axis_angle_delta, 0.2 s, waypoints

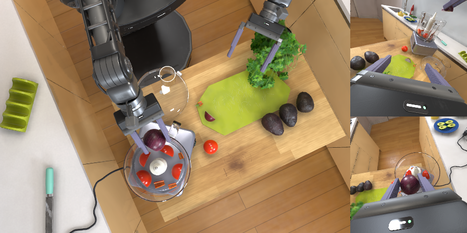R 661 -161 357, 65 4 -76, 6 -100 0, 58. L 532 220 216, 56 -67 -48, -75 -66 6, 110. Camera 706 -123 1179, -11 5 -99, 42 91 0

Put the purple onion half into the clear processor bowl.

right position: 1.1 -2.5 -1.0; rotation: -0.01 0.92 -0.40 5.9; gripper: 4.9
left position: 0.0 0.0 0.0; rotation: 0.63 -0.54 -0.56 0.1
